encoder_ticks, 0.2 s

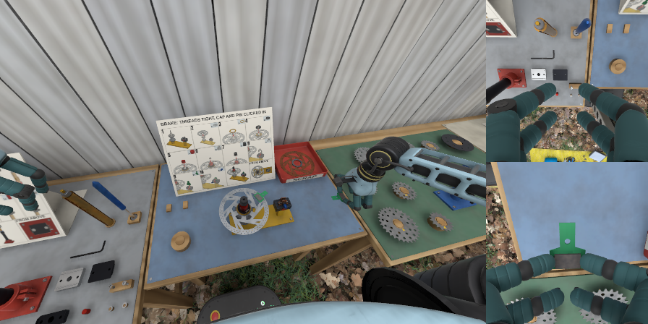R joints 88 98 -106 120 -99 74 -152, 341 -423 859, 1 0 -100, 100 -8 1, 22, tips 19 -18 109, 19 20 110, -19 11 106, -19 -11 105. L joints 148 80 -124 117 -71 107 -53, 368 351 1099, 0 0 -100, 0 -100 0, 24, tips 19 20 131, 19 -20 131, -19 -20 131, -19 20 131. Torso joints 686. Base. Camera 128 -17 1383, 64 -14 -75, -21 -98 0
3050,3162,840,3411,919,2887,314,22,19,-18,109,19,20,110,-19,11,106,-19,-11,105,3729,2963,639,3382,1235,3262,1443,24,19,20,131,19,-20,131,-19,-20,131,-19,20,131,686,0,0,2048

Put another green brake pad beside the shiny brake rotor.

3058,3124,878,3481,930,2943,759,7,19,-12,106,19,8,103,-19,11,106,-19,-11,106,3728,2961,638,3381,1235,3261,1443,24,19,20,131,19,-20,132,-19,-20,132,-19,20,131,686,0,0,2048
